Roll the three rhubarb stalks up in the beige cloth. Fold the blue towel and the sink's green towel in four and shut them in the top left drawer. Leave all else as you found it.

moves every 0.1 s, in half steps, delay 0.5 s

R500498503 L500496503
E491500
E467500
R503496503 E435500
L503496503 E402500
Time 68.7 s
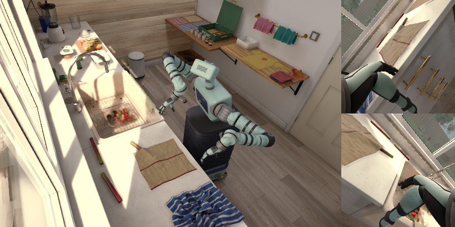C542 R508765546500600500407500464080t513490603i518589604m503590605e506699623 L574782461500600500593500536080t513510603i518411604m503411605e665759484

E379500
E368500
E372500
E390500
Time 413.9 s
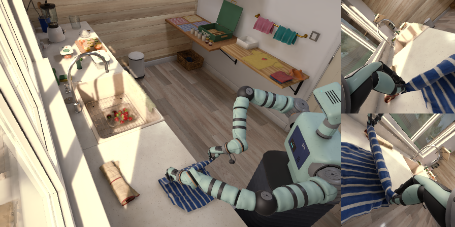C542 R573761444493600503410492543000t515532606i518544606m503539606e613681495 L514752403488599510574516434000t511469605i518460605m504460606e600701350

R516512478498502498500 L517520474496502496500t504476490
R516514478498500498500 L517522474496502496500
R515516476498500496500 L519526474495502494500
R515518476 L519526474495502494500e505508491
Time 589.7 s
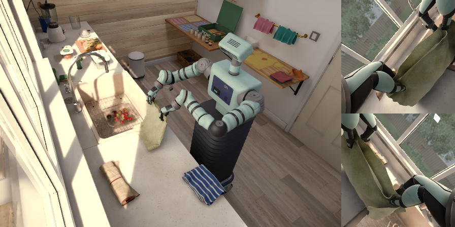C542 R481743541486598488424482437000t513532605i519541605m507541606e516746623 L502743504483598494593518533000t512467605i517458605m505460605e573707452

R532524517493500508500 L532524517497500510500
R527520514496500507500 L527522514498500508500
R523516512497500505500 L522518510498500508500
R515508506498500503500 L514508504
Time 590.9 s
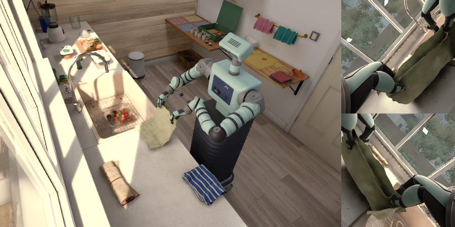C542 R495756550474594479428466440000t513532605i519541605m507541606e537758637 L517756512468594489589534532000t512467605i517458605m505460605e574719453

hold
hold
hold
hold
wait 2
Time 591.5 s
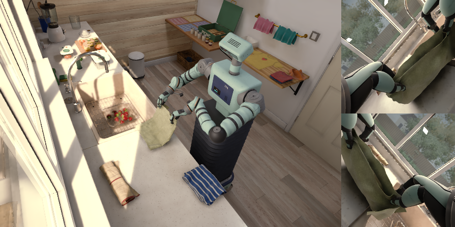C542 R495756550474594479427466440000t513532605i519541605m507541606e537758637 L517756512468594489589534532000t512467605i517458605m505460605e575719453

R510500494499500502500 L510502494499500502500
R516504489498500503500 L516506489498500503500
R520508486496500502500 L520506486
R521508484498500503500 L521506484500500504500
R520506482498500503500 L520506482
R518502481 L518506481499500502500e515498483
R516500481 L516502481e512494484
R516498481 L516498481e515494483
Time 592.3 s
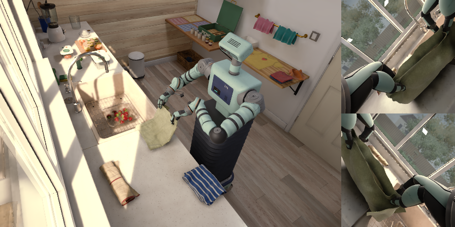C542 R497757548473593478428464440000t513532605i519541605m507541606e539760635 L518757511467594488588535531000t512467605i517458605m505460605e577720451

R517498480 L517498480e517494482
R517498480 L517498480e517494482
R518498478 L516498477e518494481
R516498477 L516498477e520494482
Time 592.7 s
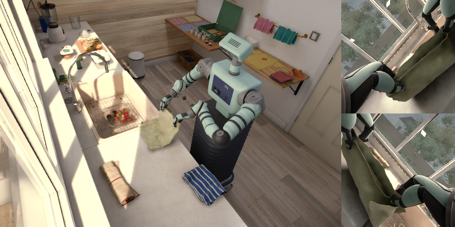C542 R501759544471593476428463441000t513532605i519541605m507541606e541764631 L522759507465593487587537531000t512467605i517458605m505460605e580720447

R516498477 L518498478e520492482
R516496477 L518498478
R516496477 L515498479
R518498478 L516498477
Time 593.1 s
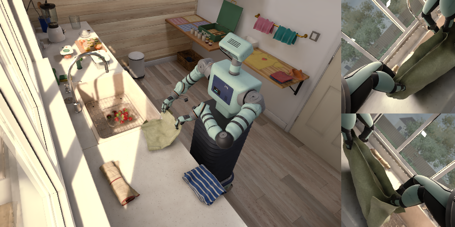C542 R504759540471593476428463441000t513532605i519541605m507541606e541766626 L525759502465593488587537531000t512467605i517458605m505460605e584719443

R517498480 L518498478
R515498479 L516496477
R515498479 L515496479
R515498479 L515498479e521486484
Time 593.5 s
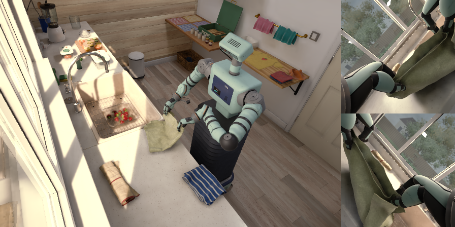C542 R507759534471593476428463441000t513532605i519541605m507541606e542768619 L528759497465593488587537531000t512467605i517458605m505460605e589717439

R514498480 L514498480e520484486
R513498482 L513498482e520488486
R513496482 L513498482e522490487
R512496484 L513498482e522492487
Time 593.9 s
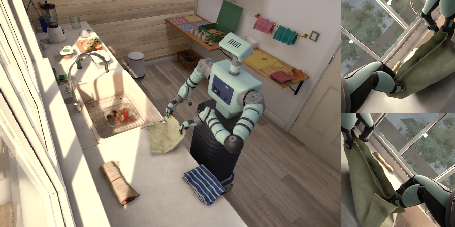C542 R510759529471593476428463441000t513532605i519541605m507541606e543770613 L532759492465593488587537531000t512467605i517458605m505460605e594716435

R512496484 L512496484e519490491
R513500487 L511496486e517490491
R512498488 L510496487
R508498491 L508498491
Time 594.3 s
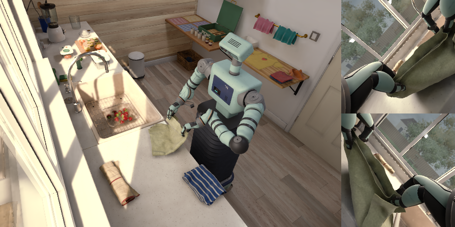C542 R513759525471593477428463441000t513532605i519541605m507541606e544771608 L534759487465593488587537531000t512467605i517458605m505460605e599713432

R505496496 L505498496
hold
hold
hold
